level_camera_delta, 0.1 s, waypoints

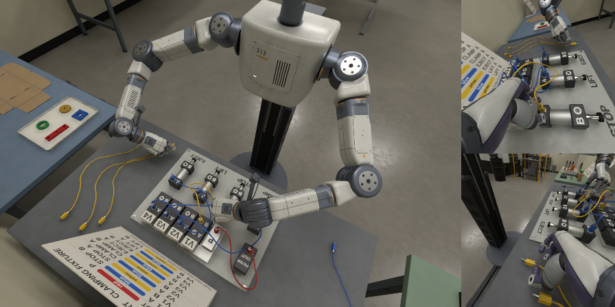R -249 872 640, 26 87 43, 85 0 -52, 16, tips 17 25 106, 17 69 108, 6 43 74, -10 40 66, -21 39 59. L 6 824 336, 4 94 33, 99 0 -12, 12, tips 15 -28 124, 16 -65 125, 7 -44 74, -10 -40 66, -22 -39 60. Base. Camera 897, 3 82 57, 100 -3 0

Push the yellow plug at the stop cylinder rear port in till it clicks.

R507517510499501500501t500500500i499501500m500500500r500500499l500500500 L500499500500500500495t500496500i500504500m500500500r500499499l500500500 B500500500
